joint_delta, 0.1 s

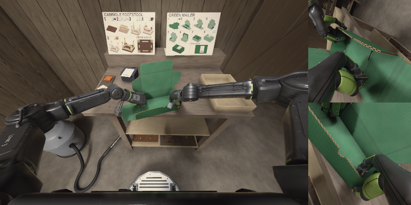R joints 97 37 -119 105 49 -49 56, 524 -138 900, 8 -21 -98, 87 49 -3, 30, tips 15 25 125, 23 69 125, 6 70 125, -11 40 67, -21 40 59. L joints 68 40 -84 91 84 -39 -55, 541 84 879, 44 -2 -90, 3 100 0, 0, tips 14 -33 124, 22 -44 123, 5 -46 122, -10 -44 55, -22 -42 51. Torso joints 442. Base. Head 0 49. Camera 99 0 1408, 66 0 -75, 0 -100 0

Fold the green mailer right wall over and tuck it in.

R514505506501530497484507t500495500i500506501m500506500r500500500l501500500 L490497497487512501483500t507460478i495515491m499512492r500500501l501501500 B500500500 E500499
